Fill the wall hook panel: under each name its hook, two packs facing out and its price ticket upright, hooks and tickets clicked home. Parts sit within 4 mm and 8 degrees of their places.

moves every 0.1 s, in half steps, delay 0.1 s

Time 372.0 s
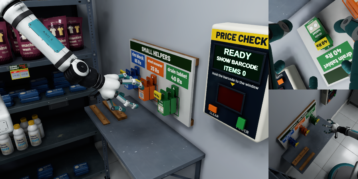C524 R497599456572557538551418527113t500435647i561480647m538553647r462553647l438480647e379491434

hold
hold
hold
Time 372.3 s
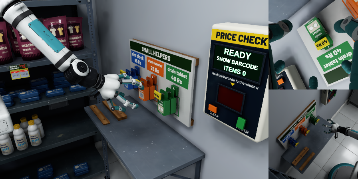C524 R497599456572557538551418527113t500435647i561480647m538553647r462553647l438480647e379491434

done
